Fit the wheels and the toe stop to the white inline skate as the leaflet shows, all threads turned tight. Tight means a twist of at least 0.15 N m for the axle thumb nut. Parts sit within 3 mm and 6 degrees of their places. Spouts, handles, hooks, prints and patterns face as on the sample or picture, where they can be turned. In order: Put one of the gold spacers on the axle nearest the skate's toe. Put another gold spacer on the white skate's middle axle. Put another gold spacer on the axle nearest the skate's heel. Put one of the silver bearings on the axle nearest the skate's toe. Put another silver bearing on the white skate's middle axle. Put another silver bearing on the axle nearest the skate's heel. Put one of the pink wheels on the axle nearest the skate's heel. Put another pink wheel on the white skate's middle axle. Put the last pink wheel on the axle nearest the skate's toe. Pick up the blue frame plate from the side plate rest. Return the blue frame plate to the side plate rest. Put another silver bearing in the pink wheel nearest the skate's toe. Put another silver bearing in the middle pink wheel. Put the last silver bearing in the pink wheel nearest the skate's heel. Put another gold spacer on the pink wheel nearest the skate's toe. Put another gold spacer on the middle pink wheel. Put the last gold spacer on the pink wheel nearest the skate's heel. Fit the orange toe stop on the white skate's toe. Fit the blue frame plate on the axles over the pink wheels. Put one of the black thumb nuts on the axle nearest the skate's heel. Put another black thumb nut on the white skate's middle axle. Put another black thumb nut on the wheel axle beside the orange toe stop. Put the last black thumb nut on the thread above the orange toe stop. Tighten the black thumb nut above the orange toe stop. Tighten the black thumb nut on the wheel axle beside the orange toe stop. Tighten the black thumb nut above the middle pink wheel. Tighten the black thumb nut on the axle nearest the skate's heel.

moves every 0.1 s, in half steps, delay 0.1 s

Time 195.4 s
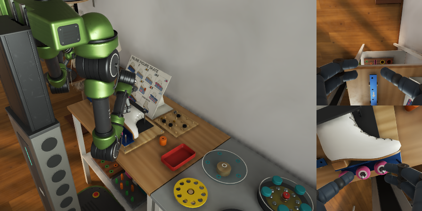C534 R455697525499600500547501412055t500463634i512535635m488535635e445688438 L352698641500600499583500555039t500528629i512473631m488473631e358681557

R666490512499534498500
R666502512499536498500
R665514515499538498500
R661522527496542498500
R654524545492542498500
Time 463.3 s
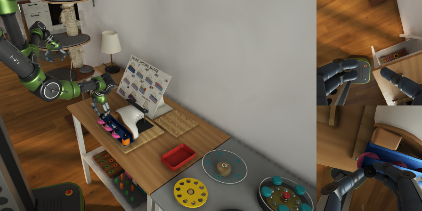C534 R418718538505600496585494448017t500483645i512516646m488517646e381633466 L327682638500600500598500522039t500528629i512473631m488473630e322642550

R502498499502644499500
R501498497502644499500
R502498496503638498500
R501498497503628498500
R501498497505592497500
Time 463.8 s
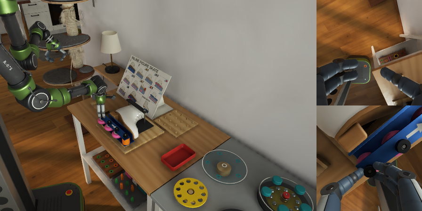C534 R419718539499600493504493400017t500482645i512516646m488516646e372639456 L327682638500600500598500522039t500528629i512473631m488473630e322642550

R499496498503554498500
hold
R499498498501508497500
hold
hold
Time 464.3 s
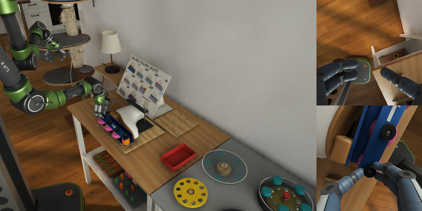C534 R419718539497600495464495407017t500482645i512516646m488516646e369640454 L327682638500600500598500522039t500528629i512473631m488473630e322642550

hold
R499496498500496500500t500506498i500497499m500496498
R499496498500486500500t500501500i500499500m500499500
R498496497500452500500t500499500i500501500m500501500
R496496498500416500500t500497500i500502500m500502500
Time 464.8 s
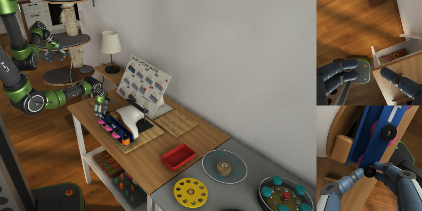C534 R419717539498600495468494406019t500481645i512517646m488517647e369640454 L327682638500600500598500522039t500528629i512473631m488473630e322642550

R496496498500384500500t500497500i500504500m500504500
R496498500501366502500i500503500
R496498500503356501500t500498500
R498498501504352502500t500499500
R497496499503350501500i500501500m500501500
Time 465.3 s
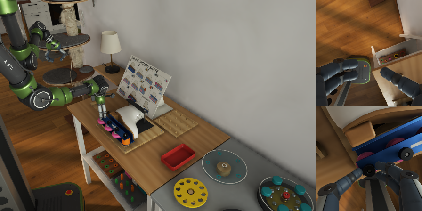C534 R418717538503600494546493412026t500477646i512520646m488521647e375637458 L327682638500600500598500522039t500528629i512473631m488473630e322642550

R496496498501350502500
R495496496501350502500i500501500
R497496495499350503500
R497496495499352503500
R499496494499352503500
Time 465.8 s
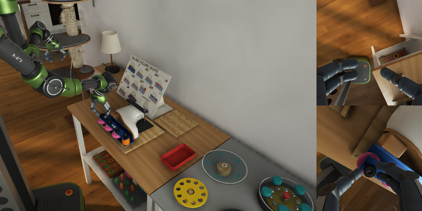C534 R419717538507600500600493495027t500477646i512521646m488522647e384630471 L327682638500600500598500522039t500528629i512473631m488473630e322642550

R497496495498352501500
R499496494498350501500
R499498494498350501500
R500498496498350501500
R500498496498352501500
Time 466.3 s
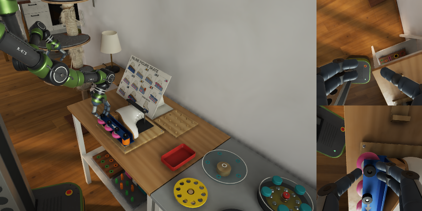C534 R419717538503600505547494588027t500477646i512521647m488522647e386622483 L327682638500600500598500522039t500528629i512473631m488473630e322642550

R501496497497352499500
R501498494497352499500
R501498497499350498500
R501498497499350498500
R501498497499352498500
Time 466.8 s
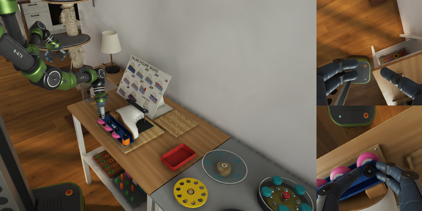C534 R419717538497600506458494591027t500477646i512522647m488522647e379627480 L327682638500600500598500522039t500528629i512473631m488473630e322642550

R500500496499384498500
R500500496499428498500
hold
hold
R499498498
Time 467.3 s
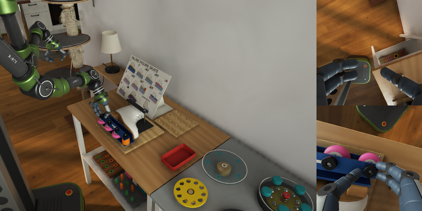C534 R419717538495600503413495550027t500477646i512522647m488522647e373633470 L327682638500600500598500522039t500528629i512473631m488473630e322642550

hold
Rt500505500i500495500m500495500
hold
Rt500505500i500495500m500495500
Rt500501500i500495500m500494500
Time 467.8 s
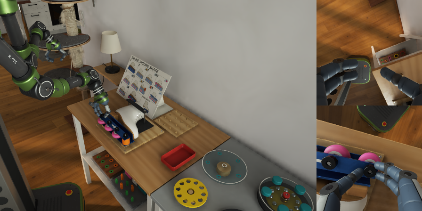C534 R419717538495600503413495549021t500481646i512518647m488518647e373633470 L327682638500600500598500522039t500528629i512473631m488473630e322642550

Rt500502499i500499499m500498499
Rt500507497i500496498m500496498
Rt500511496i500494498m500493497
Rt500512496i500492498m500492497
R499498498500508500500
R499498498500530500500m500491497
R496498498500560500500i500493497
R496498498500594500500t500508498i500495498m500493498
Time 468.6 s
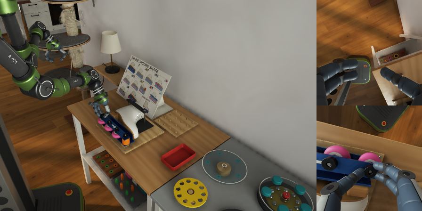C534 R419717538495600503416495553017t500483645i512516646m488517647e373633471 L327682638500600500598500522039t500528629i512473631m488473630e322642550

R496498498500620500500
R496498498500634500500t500509496i500495498
R496498498500640500500t500511496i500494498m500492497
R496498498498644501500
R496498498498644501500
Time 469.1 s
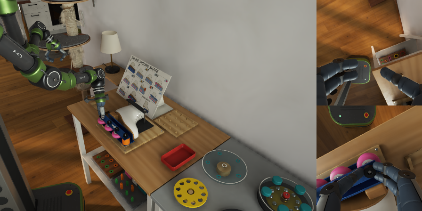C534 R419718538499600506476494597017t500482645i512516646m488516646e380626480 L327682638500600500598500522039t500528629i512473631m488473630e322642550

R496498498498644501500
R496498498498644501500
R497498499498644501500
R497498499501644502500
R497498499501644502500
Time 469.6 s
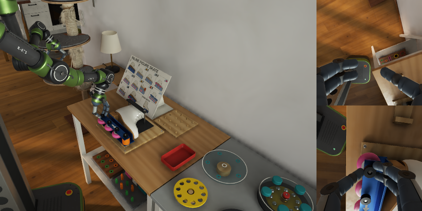C534 R419718538505600504567494574017t500482645i512516646m488516646e387621483 L327682638500600500598500522039t500528629i512473631m488473630e322642550

R497498499501644502500
R497498499501644502500
R499498498501644502500
R499498498503644501500
R499498498503646501500
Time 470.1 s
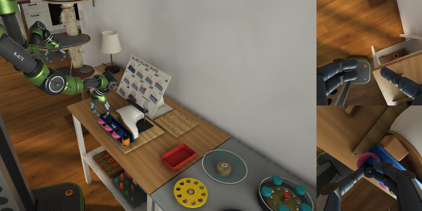C534 R419718538506600498599494485017t500482645i512516646m488516646e385629472 L327682638500600500598500522039t500528629i512473631m488473630e322642550

R499498498503646501500
R499498498503646501500
R501498497502644499500
R501498497502642499500
R501498497503636498500
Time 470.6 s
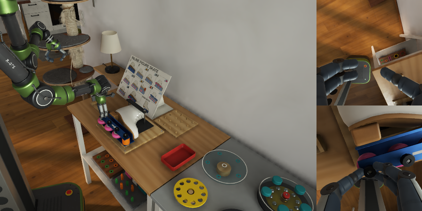C534 R419718539501600493541493409017t500482645i512516646m488516646e376637459 L327682638500600500598500522039t500528629i512473631m488473630e322642550

R499498498503628498500
R499498498505594497500
hold
hold
hold
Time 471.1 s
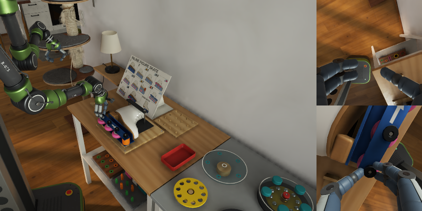C534 R419718539497600495465495406017t500482645i512516646m488516646e369640454 L327682638500600500598500522039t500528629i512473631m488473630e322642550

Rt500507498i500496499m500495499
Rt500508497m500494498
R497498499500498500500t500505499i500497499m500496499
R498496497500494500500t500501500i500499500m500499500
R498496497500474500500t500499500i500501500m500501500
